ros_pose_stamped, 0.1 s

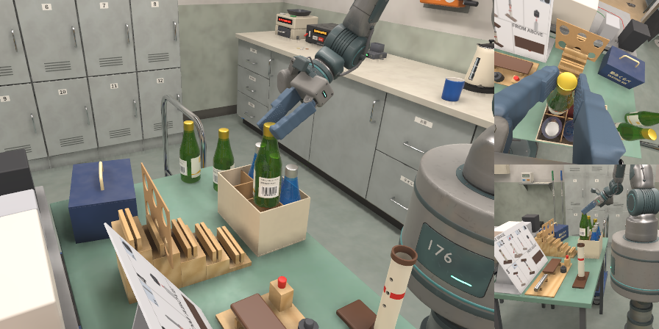R 335 -371 306, 78 -9 -62, -10 -99 2, 28. Base. Camera 840 244 628, -53 -71 -46, -81 58 3
pose: {position: {x: 0.3354, y: -0.3708, z: 0.3060}, orientation: {x: 0.898, y: -0.043, z: 0.436, w: 0.031}}
gripper: {position: 0.0284}
base: {forward: 0.0000, left: 0.0000, turn_left: 0.000}

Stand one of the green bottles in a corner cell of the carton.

pose: {position: {x: 0.3374, y: -0.3677, z: 0.3016}, orientation: {x: 0.898, y: -0.043, z: 0.437, w: 0.031}}
gripper: {position: 0.0000}
base: {forward: 0.0001, left: -0.0001, turn_left: 0.000}
